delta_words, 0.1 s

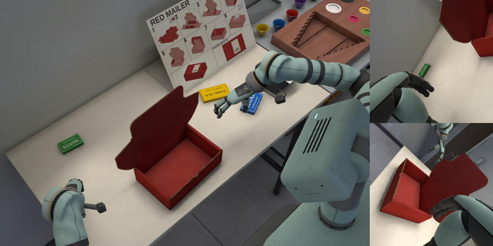R 130 961 757, -11 99 6, -96 -9 -26, 72, tips 13 -3 105, 18 82 105, 4 82 105. L -296 996 479, 0 100 0, 26 0 -96, 64, tips 13 -1 104, 18 -77 105, 4 -77 105. Base. Camera 1116, -1 80 60, 100 1 0

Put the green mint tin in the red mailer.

R left 6 down 4 away 4 tipaway 0 open 1t500500500i500500500m500500500 L left 6 down 5 away 5 tipaway 0 open 1t500500500i500500500m500500500 B541505479
